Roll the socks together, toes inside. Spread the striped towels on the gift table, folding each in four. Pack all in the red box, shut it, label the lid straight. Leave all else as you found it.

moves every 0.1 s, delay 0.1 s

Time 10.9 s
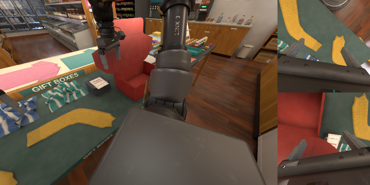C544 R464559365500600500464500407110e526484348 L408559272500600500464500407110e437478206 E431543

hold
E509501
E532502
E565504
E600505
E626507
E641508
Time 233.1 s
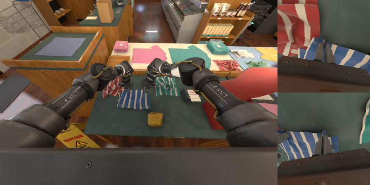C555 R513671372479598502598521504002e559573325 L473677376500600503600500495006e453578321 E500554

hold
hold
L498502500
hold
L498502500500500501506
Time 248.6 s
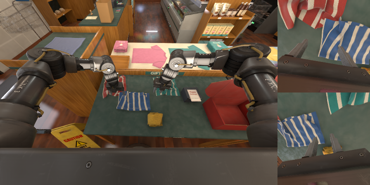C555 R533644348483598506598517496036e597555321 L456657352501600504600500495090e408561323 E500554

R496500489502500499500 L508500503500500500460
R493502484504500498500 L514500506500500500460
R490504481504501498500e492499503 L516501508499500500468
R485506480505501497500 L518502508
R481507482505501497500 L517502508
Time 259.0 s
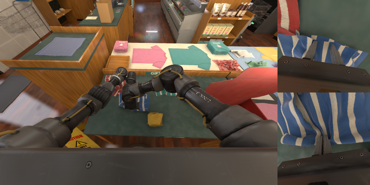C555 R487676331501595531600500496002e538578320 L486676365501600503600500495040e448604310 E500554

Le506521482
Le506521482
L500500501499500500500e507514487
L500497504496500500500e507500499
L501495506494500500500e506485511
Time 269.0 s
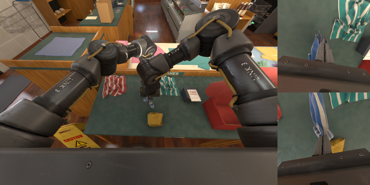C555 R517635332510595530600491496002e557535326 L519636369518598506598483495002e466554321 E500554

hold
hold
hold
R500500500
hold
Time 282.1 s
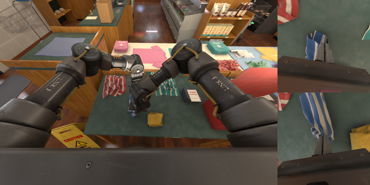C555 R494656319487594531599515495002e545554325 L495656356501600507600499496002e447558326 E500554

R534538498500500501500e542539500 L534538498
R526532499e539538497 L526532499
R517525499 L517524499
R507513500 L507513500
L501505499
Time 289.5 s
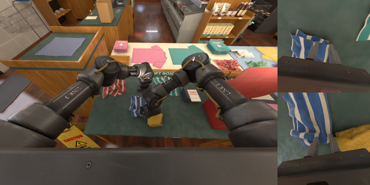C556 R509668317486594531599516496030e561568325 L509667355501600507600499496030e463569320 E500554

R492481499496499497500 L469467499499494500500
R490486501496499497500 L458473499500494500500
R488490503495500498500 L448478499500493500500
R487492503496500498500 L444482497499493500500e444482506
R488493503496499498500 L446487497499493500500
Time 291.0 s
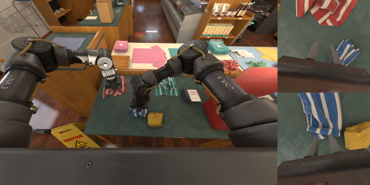C555 R498655319493598516600508495030e552556326 L454645350499600507596499529030e406551323 E500554

R498499502498500500500 L479499494500494500500e482496495
R498499502 L484499494500495501500
L489500496500496501500
R500501500 L495501497500498500500
hold
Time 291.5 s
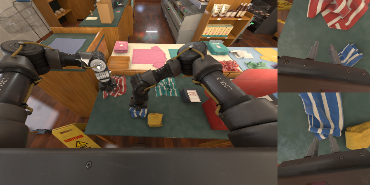C555 R497656320493599514600507495030e552557326 L446647348498600507593500537030e399552320 E500554

hold
hold
R491508515498499501490
R482517529497499502500
R479525532496500502500
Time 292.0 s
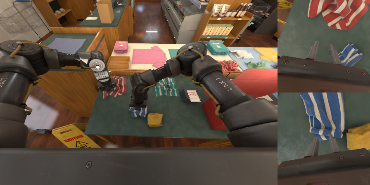C555 R495658324493599513600508496022e551558327 L446647348498600507593499538030e398552320 E500554

R483528524497500502500
R488535515498500502500
R493537509
R497526504
hold
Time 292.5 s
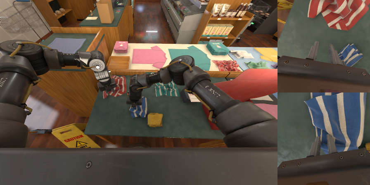C555 R488674333490599508599510495020e546570324 L446647348498600507593499538030e398552320 E500554

hold
R500500499
hold
R500500493
R500500482
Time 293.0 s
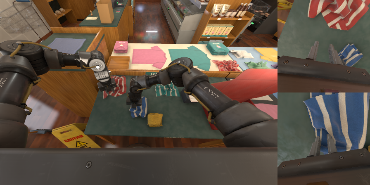C555 R488675333490599509599510495020e546572323 L446647348498600507593499538030e398552320 E500554

R499500467
R500499452
R500497446
R502494448
R506481460
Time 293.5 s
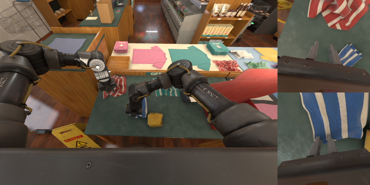C555 R488674313490599509599511495020e546574323 L446647348498600507593499538030e398552320 E500554

R511463475500500500500e501475507
R517451494502500500500e508461510
R521450509503500499500e516457510
R521457519503500499500e521461507
R517469521502500499500e520469505
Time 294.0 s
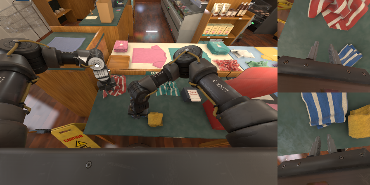C555 R495653307490599512599511496020e549561325 L446644348498600507593499538030e397551320 E500554

R512482516
R506491509
hold
R500500501501500500500
hold
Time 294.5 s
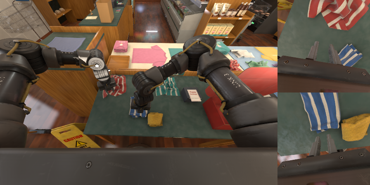C555 R499646312490599513599510496020e555552327 L446645348498600507593499538030e397551320 E500554

R500500500
hold
B503500508
B507500524
B513500542
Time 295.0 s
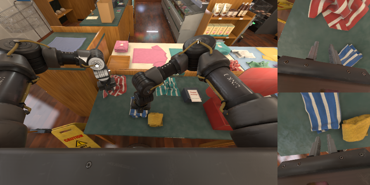C555 R499646313490598514599511496020e555552326 L446644348498600507593499538030e398551321 E500554

R497501501 L497501501 B517501555
B520501565
L498501500 B522501571
B522501570
B520501567
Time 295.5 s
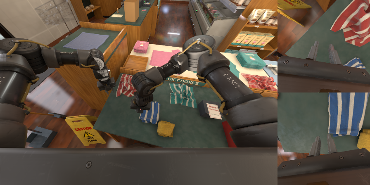C556 R499647312490599514599511496020e555552326 L446645348498600507593499538030e397551319 E500554

B517501557
B514501544
B509500527
hold
R503499499 L503499499
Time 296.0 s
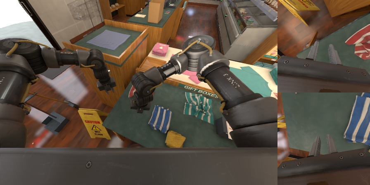C556 R499647312490599514599510496020e555552326 L446645347498600507593499538030e398551319 E500554

hold
hold
hold
hold
hold
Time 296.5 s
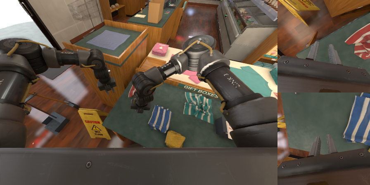C555 R499647312490598514599511496020e555552327 L446645348498600507593499538030e397551320 E500554

L501499500
hold
hold
hold
R501500502499504500480 L500500500500498500500
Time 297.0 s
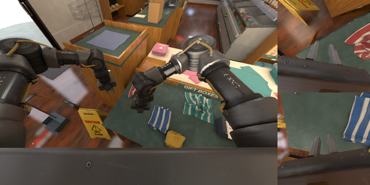C555 R499647312490598514599511496020e554552327 L446645348498600507593499538030e397551320 E500554

R503500503498508500500 L501500500499496499500
R506500506497513500500 L502500500498494499500
R507500508496517501500 L503501500498493499500
R507501509496518501500 L504501501498492499500
R507501510496518501500 L505502501498491499500
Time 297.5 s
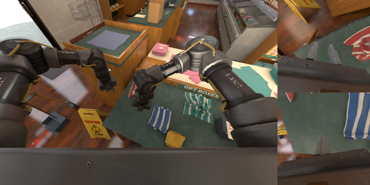C555 R501647315492599511597510476000e557552327 L447645348499600504589499546030e398551320 E500554

R508501511496518500500 L506501502498491499500
R508501512496519500500 L507502502498492498500
R508502512496519500500 L508502503498492498500
R508502513496519501500 L509503502498491499500
R508502513496518501500 L510503503498491499500e510500503
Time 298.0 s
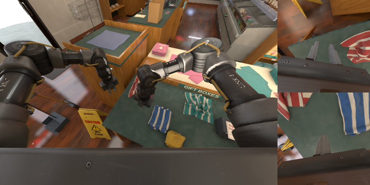C555 R504647320494600507586509449000e562554327 L450646349501600501582499557030e400553321 E500554

R508502514496518501500 L510504503498492499500e511499504
R508502515496518500500 L510503504498492498500e510498505
R508502515495519500500 L511504503498492498500e510500504
R508502516496519501500 L511504504498491498500
R507502517496519501500 L512505504498491499500
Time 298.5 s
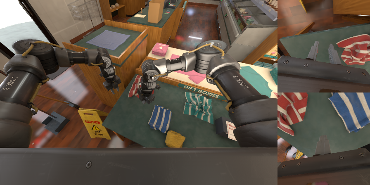C555 R508648327495600501565504425000e568556327 L454647351503600498573499569030e405553323 E500554

R507503517496518501500 L513504504498491499500
R508503517497518500500 L513505504499490499500
R509505518498518500500e507503499 L513506505499488499500
R508507520499519500500e505503499 L514508506500485500500
R508509522500519500500 L516511507500484500500
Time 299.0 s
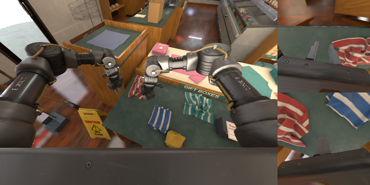C555 R513650337493600497535500406000e572558327 L461650353506600496558500582030e411556324 E500554

R508511523501519500500 L518513508500484500500
R507514525501519500500 L520515508500484500500
R507516526500519500500 L522516508501484500500
R507516526500519500500 L523518509501484500500
R507516526500518500500 L523518509500484500500
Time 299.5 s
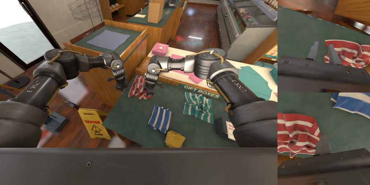C555 R516656347493600499506500400000e572563326 L470657357506600497536500593030e420563325 E500554

R506513522501515500500 L519515507500487500500
R504510516501511500500 L513510505501491500500
R502505508 L506505502501495500500
hold
hold
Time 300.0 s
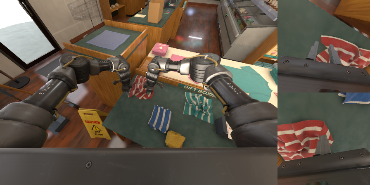C555 R518662357493600501484500401000e569568325 L478663360507600499516500599030e430569325 E500554

R500500500500500500500
L500500501
hold
L500500500
R501501502
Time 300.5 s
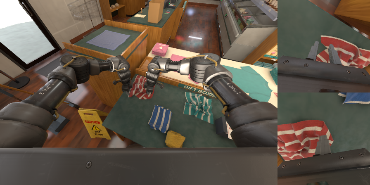C555 R518662357493600501484500401000e569568325 L478663360507600499516500599030e430569325 E500554

R502505508500501499500
R502510514500503498500
R502516516500504498500
R502520514500504497500
R502523509499504497500
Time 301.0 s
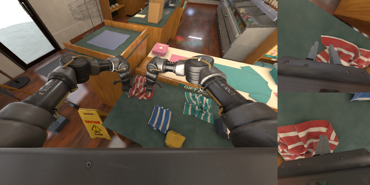C555 R519666362495600501481500402000e565570325 L478663360507600499516500599030e430569325 E500554

R501522504499504497500
R500517501500503497500
R500511500
hold
hold
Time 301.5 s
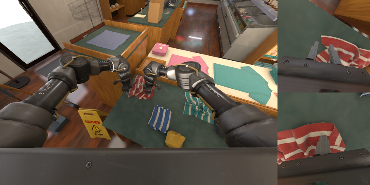C555 R520675364500600500475500403000e555577323 L478663360507600499516500599030e430569325 E500554

R500500500
hold
R500500499
R498500495
R496500489
R494500482
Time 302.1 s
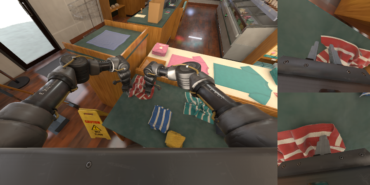C555 R519676363500600500475500403000e556577323 L478663360507600499516500599030e430569325 E500554

R492500478
R492500475e510499501
R492500473
R492500471
R493500469
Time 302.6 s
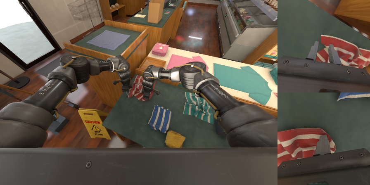C555 R516676351500600501475501403000e561577324 L478663360507600499516500599030e430569325 E500554

R494500472
R495498478
R497493489499497500500
R500486497499494500500
R501483503500494500500
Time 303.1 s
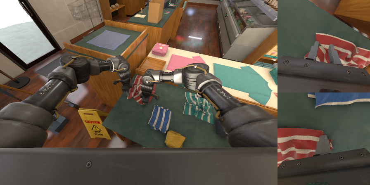C555 R513674341500600500478500403000e564578323 L478663360507600499516500599030e430570325 E500554

R502485504500495500500
R501491503
hold
R500500500
hold
hold
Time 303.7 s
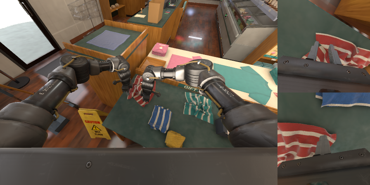C555 R514669343500600500483500401000e566574324 L478663360507600499516500599030e430569325 E500554

R500500499500504501532 L500500500500501499500
R498500498501508502500 L500501499500502499500
R497500497501512503500 L499504499499503498500
R496500497502515504500 L499508498499504498500
R496500497502516505500 L499511499499504498500
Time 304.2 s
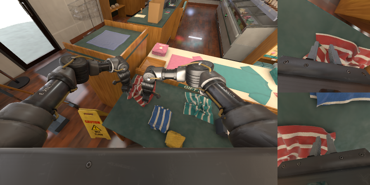C555 R513669342497600501472500404025e567575324 L478664360509600498519500598030e430570325 E500554

R495502497502516505500e510505498 L500513499500504498500
R495505498501517504500 L500516499500503498500
R495509499501517504500 L500517499500502498500
R495512499501514503500 L500517499
R497513499501510502500 L501514500
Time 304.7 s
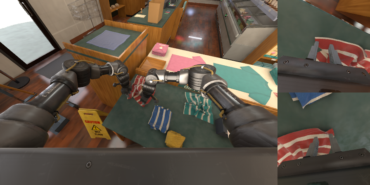C555 R511672341491599506446500416032e571579323 L478672359512599497525500597030e430574324 E500554

R498509499 L501508500
hold
R500500500
hold
hold
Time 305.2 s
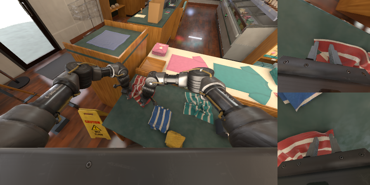C555 R510675341490599507441500420032e571583322 L478675359512599497525500597030e431577324 E500554

hold
R500502500 L500502500
R500504500 L500504500
R500505500 L500505500
R500505500 L500505500
hold
